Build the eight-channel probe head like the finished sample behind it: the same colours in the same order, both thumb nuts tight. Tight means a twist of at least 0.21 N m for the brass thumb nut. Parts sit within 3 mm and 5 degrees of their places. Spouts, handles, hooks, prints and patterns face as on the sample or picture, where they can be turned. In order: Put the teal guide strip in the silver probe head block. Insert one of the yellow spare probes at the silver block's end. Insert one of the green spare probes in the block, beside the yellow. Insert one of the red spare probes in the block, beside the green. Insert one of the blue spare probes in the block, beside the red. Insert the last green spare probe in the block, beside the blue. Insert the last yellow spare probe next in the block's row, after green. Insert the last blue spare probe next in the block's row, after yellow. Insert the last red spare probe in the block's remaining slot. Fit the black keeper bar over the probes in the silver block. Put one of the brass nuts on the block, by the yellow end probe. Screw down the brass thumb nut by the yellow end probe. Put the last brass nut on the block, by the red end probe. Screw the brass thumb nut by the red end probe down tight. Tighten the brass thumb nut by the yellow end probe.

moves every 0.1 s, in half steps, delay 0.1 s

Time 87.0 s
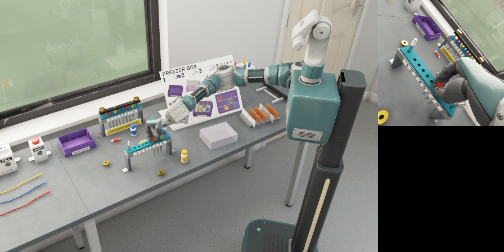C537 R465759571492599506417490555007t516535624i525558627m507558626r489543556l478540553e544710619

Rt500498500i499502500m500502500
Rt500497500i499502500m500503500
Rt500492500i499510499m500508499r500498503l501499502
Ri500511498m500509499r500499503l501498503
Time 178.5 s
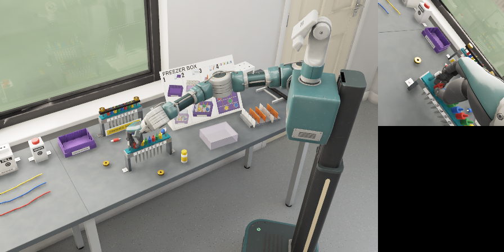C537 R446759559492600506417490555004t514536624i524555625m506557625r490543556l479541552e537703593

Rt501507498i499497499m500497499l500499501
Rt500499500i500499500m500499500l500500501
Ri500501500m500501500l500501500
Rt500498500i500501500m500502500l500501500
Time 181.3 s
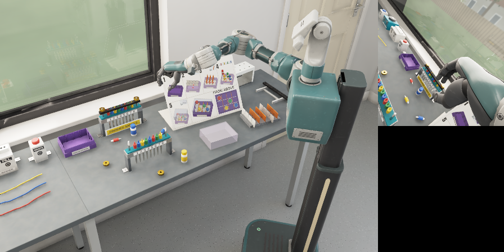C537 R480703594463593505412463531027t515526624i523568625m506568625r490541566l479539559e562682651

R575460571513482500500e600484567
R577462570513482495500
R577466570512482494500
R580468571514482493500
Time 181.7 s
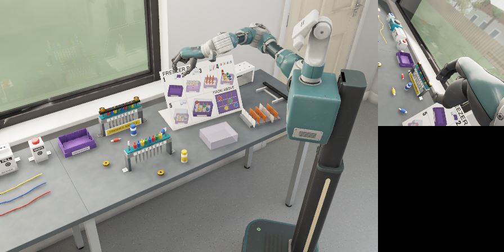C537 R498694612462592509409461514027t515526624i523568625m506568625r490541566l479539559e588680668

R581472573514482493500
R582478572513482491500
R582484572513482491500
R583488569513482491500
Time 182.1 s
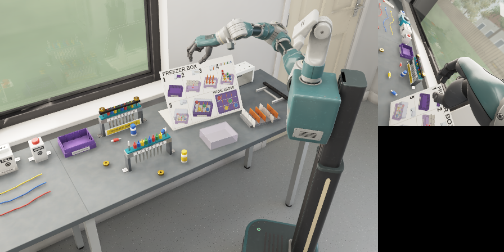C537 R515689627466593513406466499027t515526624i523568625m506568625r490541566l479539559e612682674

R583496569513482491500
R585500568515482490500
R586506570514484488500
R585512568512484489500
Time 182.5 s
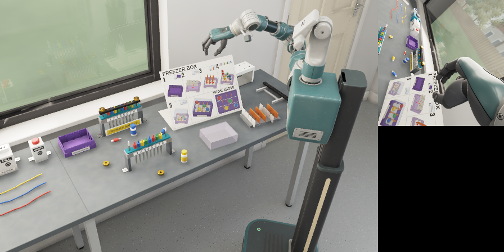C537 R532689643470594519405473484027t515526624i523568625m506568625r490541566l479539559e635687674

R585518568511484487500
R586522566511486487500e593530470
R585526564511486487500e583534468
R585532564511488487500
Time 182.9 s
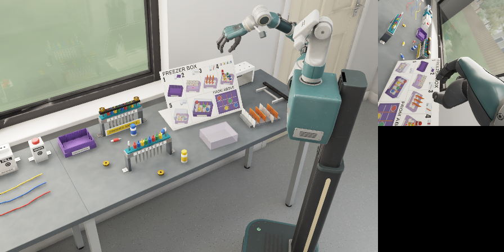C537 R550694657475594523406482472027t515526624i523568625m506568625r490541566l479539559e654693668

R584536562511488486500
R583540560509490486500
R582542559507490487500
R582546559507490487500
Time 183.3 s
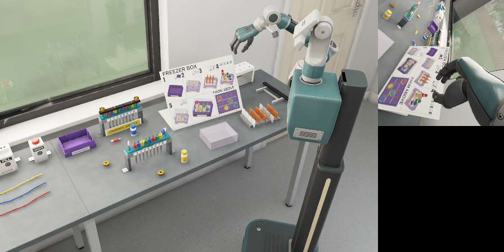C537 R568702671481594527407492464027t515526624i523568625m506568625r490541566l479539559e669697660

R581548557507492487500e550526461
R579550556507492487500
R579552556502492486500
R577554557494494485500
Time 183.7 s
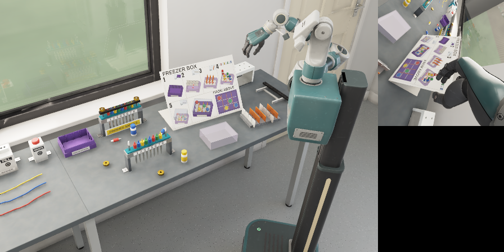C537 R585713683488595529409501458027t515526624i523568625m506568625r490541566l479539559e678702652

R576556555488494486500
R576558555484494486500e507502492
R576560555479494486500e501506497
R574562556476496488500
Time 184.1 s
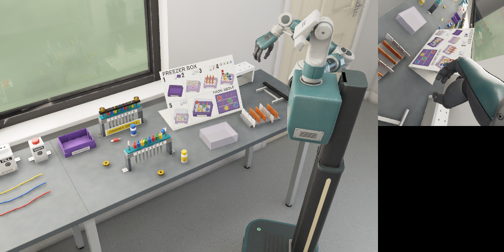C537 R602725695496598517412505453027t515526624i523568625m506568625r490541566l479539559e681702649

R573564554478496491500
R571570551481496494500
R567576546485496497500
R562580542490498498500
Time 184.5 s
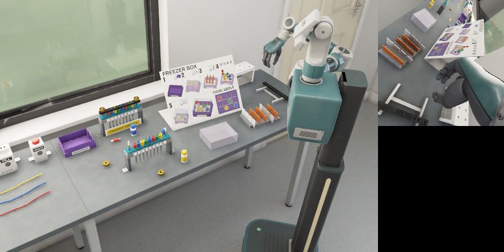C537 R617740705499600502413501450027t515526624i523568625m506568625r490541566l479539559e679703651

R555586537495498498500
R548594531499498498500
R537598524
R526600516
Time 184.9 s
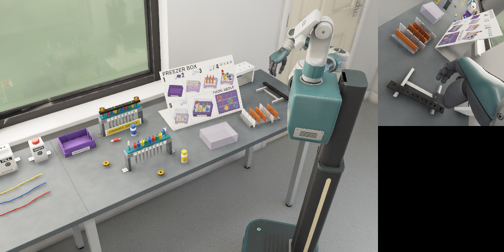C537 R628760712500600500414500449027t515526624i523568625m506568625r490541566l479539559e677706652

R514586509
R505562502
R499536498
hold
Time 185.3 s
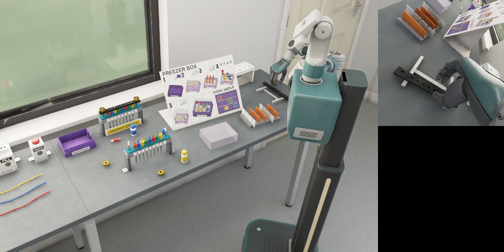C537 R630774714500600500414500449027t515526624i523568625m506568625r490541566l479539559e674709653

hold
hold
hold
hold
R495498496
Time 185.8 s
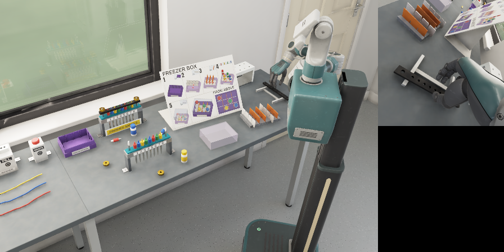C537 R630774714500600500414500449027t515526624i523568625m506568625r490541566l479539559e674710653

hold
R496498497
hold
hold
R497510499500498500500t500498500i500502500m500502500
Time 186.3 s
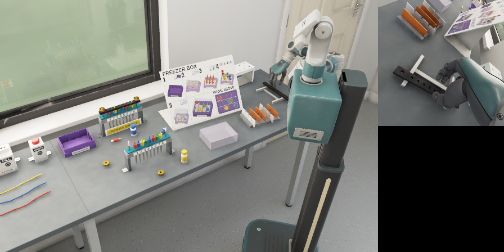C537 R630774713500600500414500449027t515526624i523568625m506568625r490541566l479539559e674710653

R497522499t500497500
R497532499
R499534498
R498532496
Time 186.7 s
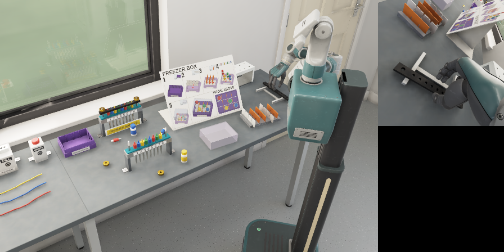C537 R629780714500600500414500449032t515523624i523570625m506570625r490541566l479539559e672712654

R498528496
R498516496
hold
hold
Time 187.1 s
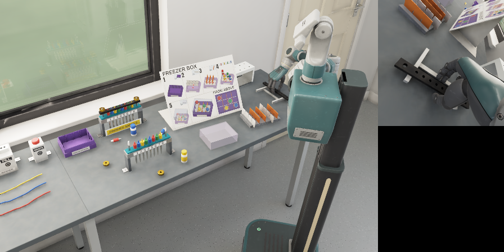C537 R629784714500600500414500449032t515523624i523570625m506570625r490541566l479539559e671713655

Rt500503500i500497500m500497500
Rt500505500i500495500m500495500
Ri500495500m500495500
Rt500504500i500495500m500495500
Rt500503500i500495500m500495500
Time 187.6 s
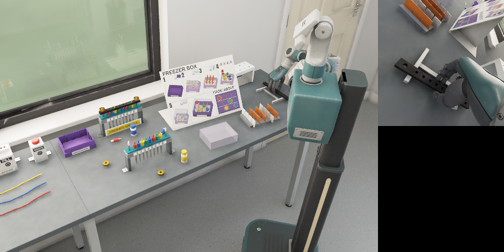C537 R629784714500600500414500449022t515528624i523565625m506565625r490541566l479539559e671713655

Rt500503500i500495500m500495500
Rt500504500i500495500m500495500
Rt500501500i500499500m500499500
Rt501508498i500496499m500497498r500500499
Rt502517495i499493497m499493496r500500497l501500497
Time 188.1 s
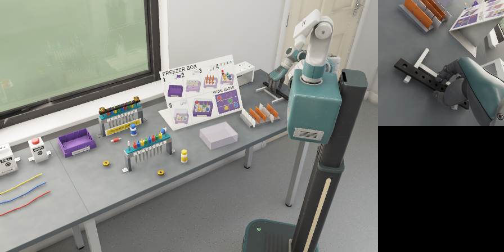C537 R629784714500600500414500449017t515529625i524561626m506561626r490541565l479539559e671713655

R499496498t502522492i498490496m499490495
R499482498r500500497
R498462496t502521493i498489496m500490496r500500497l501500498
R500436496m500489496l500500498
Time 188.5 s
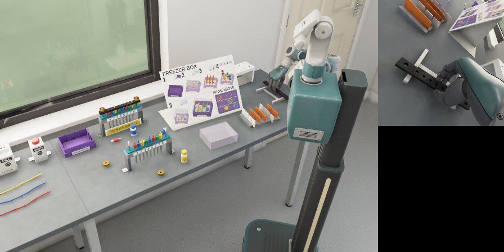C537 R629780714500600500414500449015t515531624i523561625m506561625r490541562l479539556e672712654

R498412496r500500497l500500498
R485396497l500500498
R471392497r500501497l500501498
R453394495500502500500e492480511
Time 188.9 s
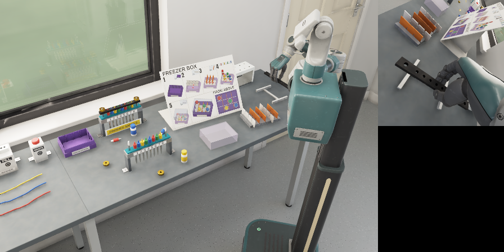C537 R628763714500600501414500449015t515531624i523561625m507560625r490541559l479539554e675707653

R439400496
R427408495500504500500r499501498l500501498
R419416492503504501500
R413422489510504502500
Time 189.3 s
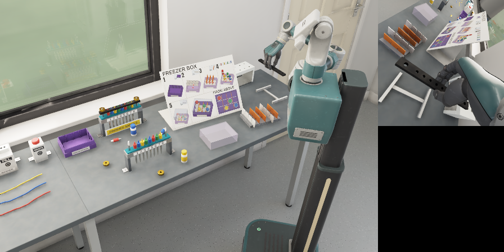C537 R613741713500600501413500451015t515531624i523561625m507560625r490542556l478541551e672701657

R409428489513504502500
R408432487516506505500
R403436487520506508500
R401440484522506511500
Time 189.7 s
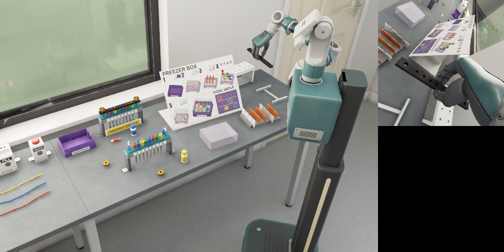C537 R593727711497599513411503454015t515531624i523561625m507560625r490542556l478541551e667698661

R401442484523508513500e471500517
R402444481519508515500
R401444479517508516500
R403446478512508514500
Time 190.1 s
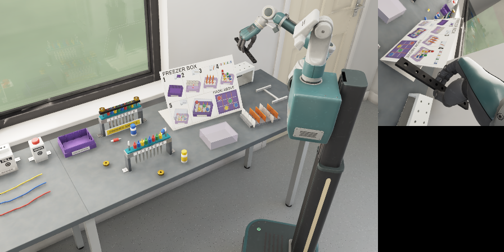C537 R572715709489596526409501460015t515531624i523561625m507560625r490542556l478541551e661697665

R402446476506510515500
R401446475500510513500
R400448473498512513500
R400450468495512512500
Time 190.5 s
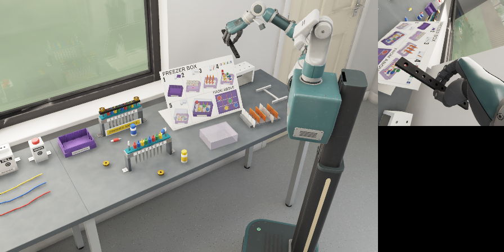C537 R551704704483594529406493467015t515531624i523561625m507560625r490542556l478541551e649692670

R401454466493514513500
R403456460493516513500
R404458455493518513500
R405462448490518512500
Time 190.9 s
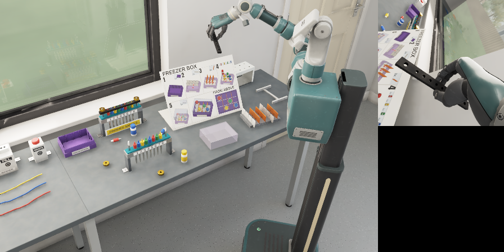C537 R530696697478594526404484478015t515531624i523561625m507560625r490542556l478541551e636687674

R407466442490520512500
R409472437489522513500
R412476431489524513500
R416484424489524513500e440476497
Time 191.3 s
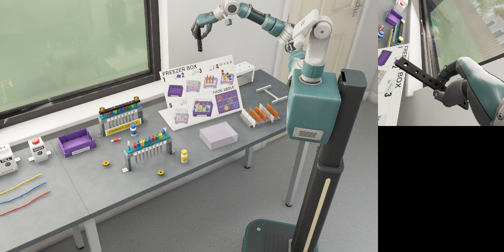C537 R513690686475594522403476492015t515531624i523561625m507560625r490542556l478541551e625684675

R419488418487526514500
R426496414486528512500
R431504410483528511500t501520493m499489495r500501500l500501500
R435510405483528511500
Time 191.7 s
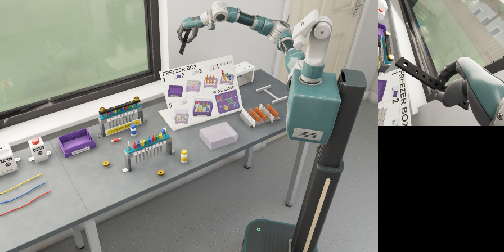C537 R494689667471594518407468516015t515531624i523561625m507560625r490542556l478541551e607679673

R440516403485528510500
R446522400484526508500
R449526398484526508500e423490473
R455528400484526508500e423490468
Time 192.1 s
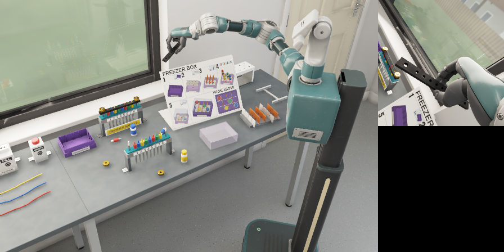C537 R482694647468594513414465537015t515531624i523560625m506560625r490543556l478542551e591677668

R460532397483526507500e419494461
R464538397482526500500e415498454
R464540397481524494500e411500445
R464540397483524489500e410498436
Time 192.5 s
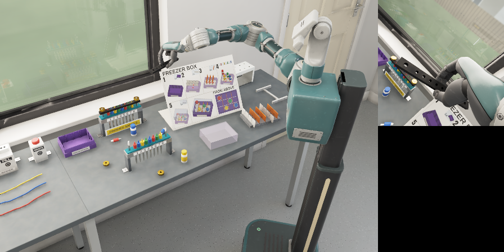C537 R473702626469595507423471556015t515531624i523560625m506560625r490543556l478542551e574676659

R467542398484522481500
R470544398488522477500
R470544398490522476500
R472548398492522477500e422508398
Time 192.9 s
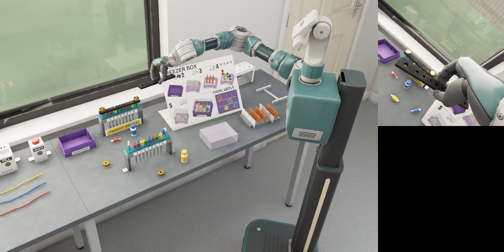C537 R467711605485599502430488570015t515531624i523560625m506560625r490543556l478542551e555676641

R473550397495520478500e429510390
R477552399497518481500e437518388
R480554400499516485500e449522389
R480560405500516491500
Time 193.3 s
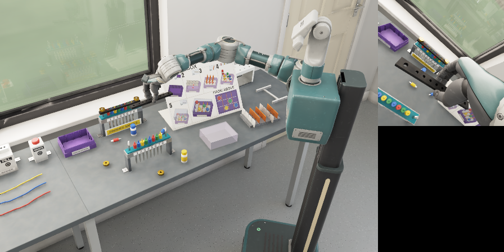C537 R462722584499600500439500579015t515531624i523560625m506560625r490543556l478542551e542679619

R483570412501516497500
R487582428500512500500
R491586448
R496572471
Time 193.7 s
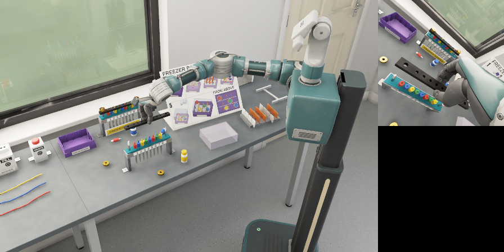C537 R459739569501600500446501584015t515531624i523560625m506560625r490543556l478542551e537688601

R501550488
R502524499
hold
hold
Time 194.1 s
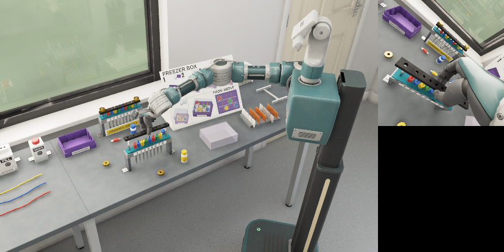C537 R458746568500600500446500584015t515531624i523560625m506560625r490543556l478542551e537692600

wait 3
R504498500
R506498499
hold
hold
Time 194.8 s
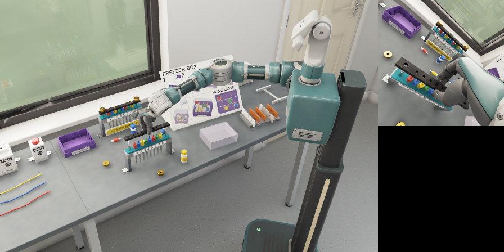C537 R459746568500600500446500584015t515531624i523560625m506560625r490543556l478542551e537692601

hold
Ri499490497l501499502
hold
Rl501499501
Rl501498501
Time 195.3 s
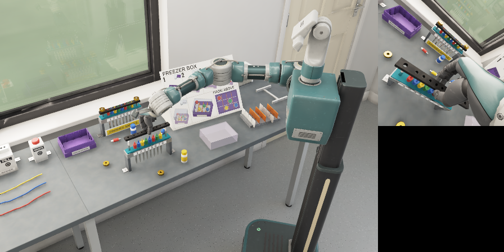C537 R459746568500600500446500584015t515531624i524560625m506560625r490543556l479540553e537692601

hold
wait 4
R502504499503500501500e498496492
R502508499504502503500
R502510499506502503500
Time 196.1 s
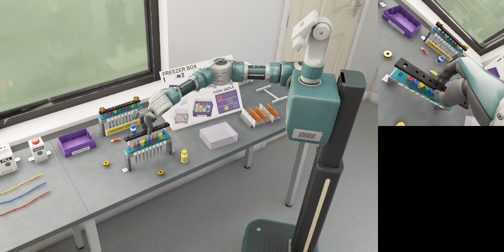C537 R459747568500600501446499584015t515531624i524560625m506560625r490543556l479539553e537692600

R500510500505500502500
R501512502
R503510501
R504508498
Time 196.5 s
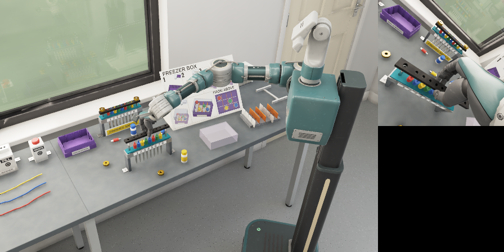C537 R458749568499600504446497584015t515531624i524560625m506560625r490543556l479539553e537693599

R504506498
R502504499
R502502499
hold
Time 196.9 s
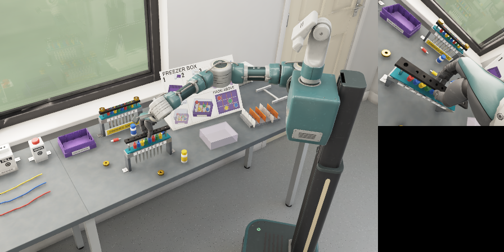C537 R458750568499600504446497584015t515531624i524560625m506560625r490543556l479539553e537694599

hold
hold
R504502498
R504506498
R503508496
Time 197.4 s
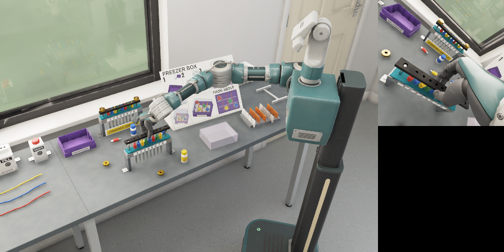C537 R459751568499600504446497584015t515531624i524561626m506560626r490543556l479539553e537694599

R501508497
R501510497
R504510498
R504508498e499518494
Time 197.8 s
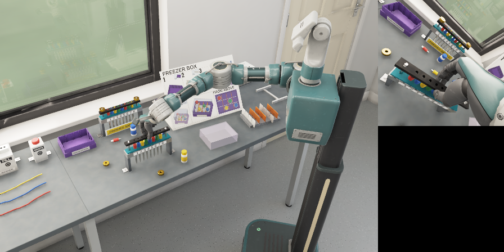C537 R458753568499600504446497584015t515531624i524561626m506561626r490543556l479539553e537696599

R504508498e503524496
R504510498e503520496
R503510496e503510496
R502498499
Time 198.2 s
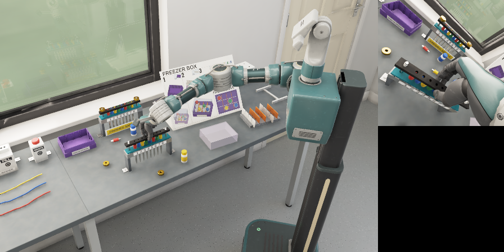C537 R459754568499600504446496584015t515531624i524561626m506560625r490543556l479539553e537699599

hold
hold
hold
hold
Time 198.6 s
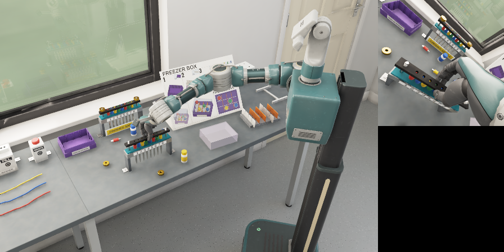C537 R458754568499600504446497584015t515531624i524561626m506560625r490543556l479539553e537698599

hold
R503498496
R503500496
R503504496
R503506496
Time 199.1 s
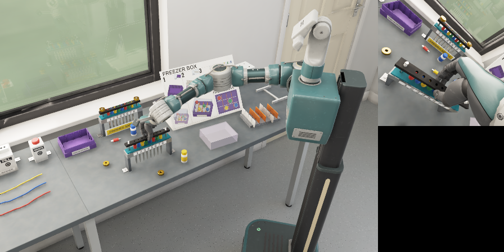C537 R458754568499600504446497584015t515531624i524561626m506561626r490543556l479539553e537699599

R503506496
R504504498
R504504498
hold
R501504497
